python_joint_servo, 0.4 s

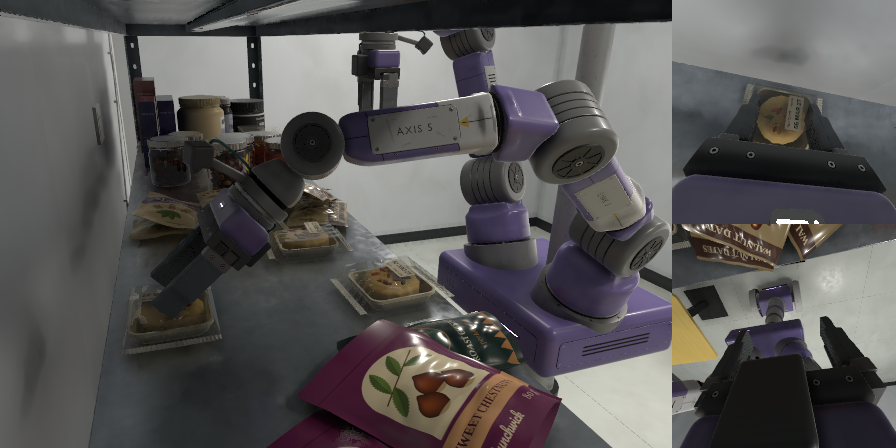R joints -27 2 2 90 -18 97 28, 334 -137 1413, 0 0 -100, 0 -100 0, 94. L joints 12 42 25 63 -56 36 -154, 732 233 1292, 76 2 -65, 2 -100 0, 61. Torso joints 378. Camera 718 772 1549, -30 -89 -34, -95 32 1
right.servo_j([-0.466, 0.037, 0.030, 1.575, -0.310, 1.695, 0.483])
right.gripper.move(0.094)
left.servo_j([0.204, 0.739, 0.431, 1.092, -0.980, 0.630, -2.684])
left.gripper.move(0.061)
torso.move(0.378)

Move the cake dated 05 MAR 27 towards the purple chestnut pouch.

right.servo_j([-0.466, 0.040, 0.031, 1.573, -0.310, 1.696, 0.484])
left.servo_j([0.228, 0.743, 0.440, 1.079, -0.967, 0.629, -2.710])
